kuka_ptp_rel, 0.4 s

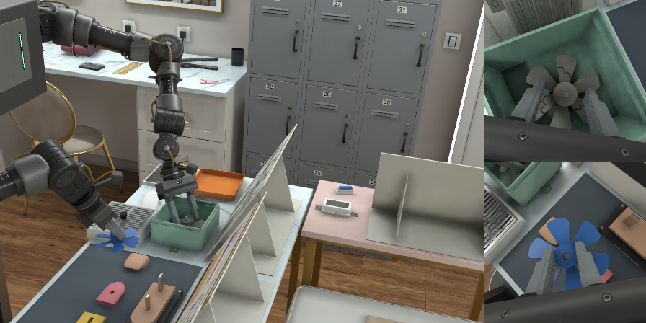R joints 51 40 -59 112 -68 -28 -95, 509 -156 150, 30 43 -85, 82 -57 0, 27. L joints 79 21 -124 88 -22 -24 -69, 591 104 50, 42 -31 -85, -60 -80 0, 52. Torso joints 904. Camera 1083 -1203 917, -22 87 -44, 96 27 5

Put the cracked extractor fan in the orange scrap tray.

R: PTP_REL {A1 0.02, A2 -0.02, A3 0.00, A4 -0.07, A5 0.00, A6 0.03, A7 -0.04}
R: GRIP(0.0)
L: PTP_REL {A1 -0.04, A2 -0.07, A3 -0.06, A4 -0.11, A5 -0.02, A6 0.11, A7 -0.09}
L: GRIP(0.0)
